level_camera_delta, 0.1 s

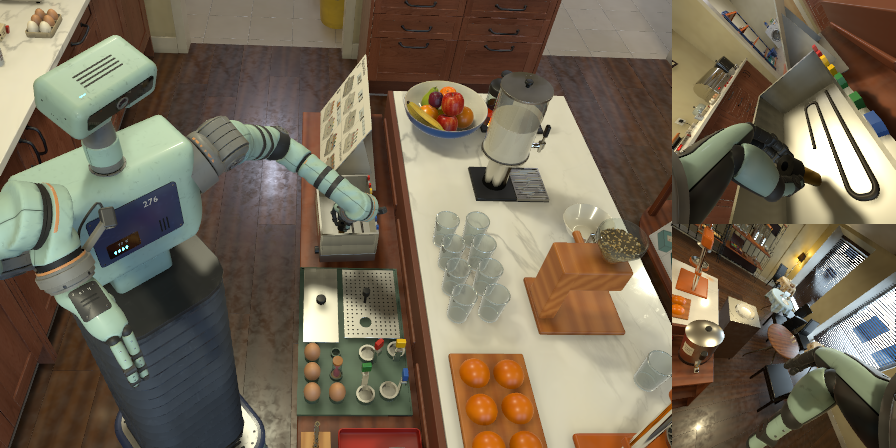R -238 683 388, 0 100 0, 66 0 -75, 81, tips 13 -10 103, 18 89 104, 3 90 105. L 90 1313 1180, -1 100 0, 51 0 -86, 20, tips 14 -23 104, 19 -55 105, 4 -54 105. Base. Camera 1420, 4 74 67, 100 -5 0

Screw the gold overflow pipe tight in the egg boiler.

R500500500500500500500 L499499499500500499485t500480493i499512496m500506498 B500500500
